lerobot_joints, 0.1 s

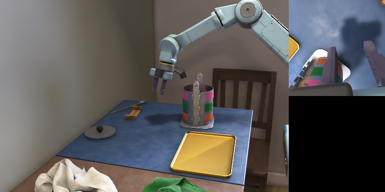R joints 25 45 31 81 -23 59 -72, 679 -27 154, 17 26 -95, 84 -55 0, 39. Torso joints 465. Camera 290 1201 566, 34 -89 -32, -94 -34 -4
{"j1.pos": 25.2, "j2.pos": 44.6, "j3.pos": 30.7, "j4.pos": 80.8, "j5.pos": -22.6, "j6.pos": 58.6, "j7.pos": -72.2, "grip.pos": 54, "t1.pos": 464.8}

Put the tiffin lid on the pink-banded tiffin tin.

{"j1.pos": 20.5, "j2.pos": 48.9, "j3.pos": 28.6, "j4.pos": 75.2, "j5.pos": -19.1, "j6.pos": 52.0, "j7.pos": -61.7, "grip.pos": 54, "t1.pos": 464.8}
